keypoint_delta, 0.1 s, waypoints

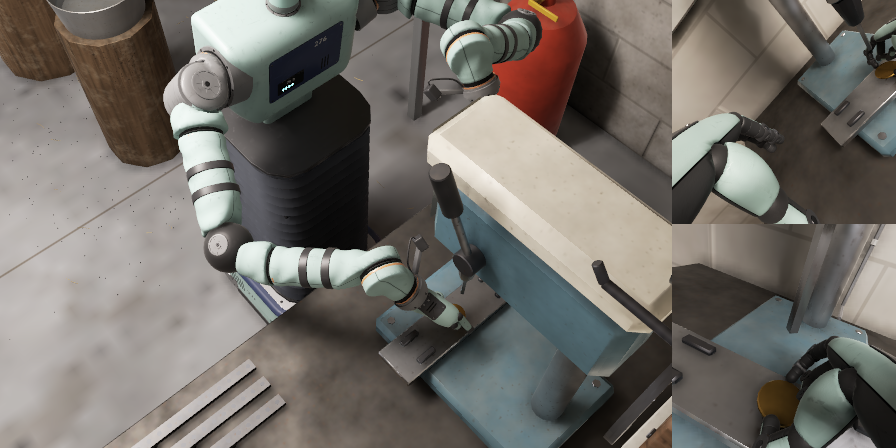R 176 1225 607, 37 87 33, 65 1 -76, 24, tips 14 14 91, 13 64 92, 5 37 57. L 242 1056 848, 0 100 0, -64 0 77, 81, tips 13 10 103, 18 -89 104, 3 -90 105. Camera 1292, -3 83 55, 100 3 0

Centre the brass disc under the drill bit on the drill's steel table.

R510512509504501495498500502t500501500i500497499m500500501 L500500500500500500500500500
